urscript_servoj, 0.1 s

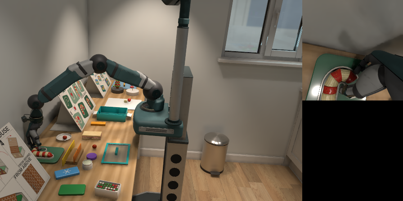R joints -24 56 71 49 54, 611 281 895, -47 32 -82, 73 -38 -57, 15, tips 19 29 126, 16 76 108, 6 44 74. Torso joints 668. Base. Camera 31 1397 1621, 2 -93 -36, -100 -5 6
servoj([-0.4132, 0.9737, 1.2369, 0.8603, 0.9365])
rq_move(214)
set_thumb([0.019, 0.029, 0.126])
set_index([0.016, 0.076, 0.108])
set_middle([0.006, 0.044, 0.074])
set_torso([0.668])
set_base([0.000, 0.000, 0.0000])

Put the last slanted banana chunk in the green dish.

servoj([-0.4141, 0.9737, 1.2367, 0.8606, 0.9375])
rq_move(207)
set_thumb([0.018, 0.026, 0.125])
set_index([0.016, 0.075, 0.108])
set_base([0.000, 0.000, 0.0002])
